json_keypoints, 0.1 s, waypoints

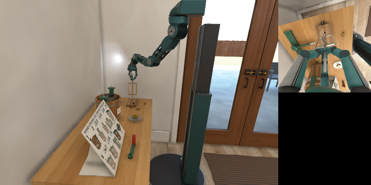R 475 -431 263, 0 -1 -100, -78 63 0, 4, tips 0 -9 152, 10 6 152, -9 5 151. Base. Camera 145 1222 710, 14 -93 -33, -99 -16 1
{"arm": {"points": [475.2, -430.5, 382.7, 484.0, -438.5, 262.7, 465.7, -423.7, 262.6], "thumb": [0.0, -9.2, 152.1], "index": [9.6, 5.6, 151.9], "middle": [-8.5, 4.9, 151.3]}, "base": [0.0, 0.0, 0.000]}

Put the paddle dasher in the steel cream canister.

{"arm": {"points": [482.0, -414.7, 411.0, 498.7, -426.4, 291.0, 464.3, -403.6, 291.1], "thumb": [0.0, 14.7, 136.1], "index": [-19.3, -11.9, 127.4], "middle": [18.9, -11.0, 128.8]}, "base": [0.2, 0.0, 0.000]}
